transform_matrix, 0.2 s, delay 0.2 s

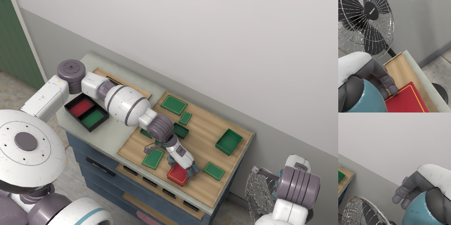R 565 -591 1317, 0 0 -100, 100 0 0, 76, tips 22 10 153, 30 107 155, 6 106 155. L 581 -226 921, 4 -1 -100, -10 100 -1, 62, tips 21 -17 153, 30 -97 154, 6 -101 155. Base. Camera 6 -549 2267, 47 33 -81, 61 -79 3
right matrix: 0.000 1.000 0.003 0.565 1.000 0.000 -0.001 -0.591 -0.001 0.003 -1.000 1.317; gripper: 0.076; thumb: 0.022 0.010 0.153; index: 0.030 0.107 0.155; middle: 0.006 0.106 0.155
left matrix: -0.994 -0.096 0.043 0.581 -0.097 0.995 -0.005 -0.226 -0.042 -0.010 -0.999 0.921; gripper: 0.062; thumb: 0.021 -0.017 0.153; index: 0.030 -0.097 0.154; middle: 0.006 -0.101 0.155
base: 0.000 0.000 0.000

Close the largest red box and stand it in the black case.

right index: 0.030 0.106 0.155; middle: 0.006 0.106 0.154
left matrix: -0.994 -0.096 0.044 0.582 -0.096 0.995 0.001 -0.226 -0.044 -0.003 -0.999 0.938; gripper: 0.047; thumb: 0.023 -0.037 0.150; index: 0.030 -0.089 0.153; middle: 0.006 -0.092 0.153
